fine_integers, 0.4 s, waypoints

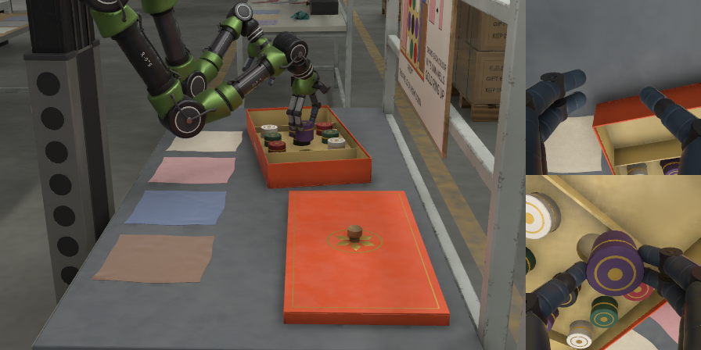R 529 102 927, -1 -1 -100, -54 -84 1, 44, tips 0 -31 145, 12 30 147, -12 31 146. L 344 579 943, 0 1 -100, 100 -10 0, 50, tips 0 34 145, 12 -33 147, -12 -33 147. Base. Camera 656 -1844 1480, -12 93 -34, 99 12 -2
52922,10171,92665,30090,-8751,-79,4385,0,-3053,14501,1152,3031,14655,-1151,3052,14646,34402,57931,94321,-23193,-21069,-43,5001,0,3404,14522,1151,-3321,14651,-1152,-3294,14663,0,0,0

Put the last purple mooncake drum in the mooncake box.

53265,13897,90871,30319,-8132,-18,3033,0,-1547,14140,1151,1786,14358,-1151,1811,14352,34392,57847,94372,-23171,-21065,57,4955,0,3408,14517,1151,-3234,14606,-1152,-3208,14617,-19,-30,0
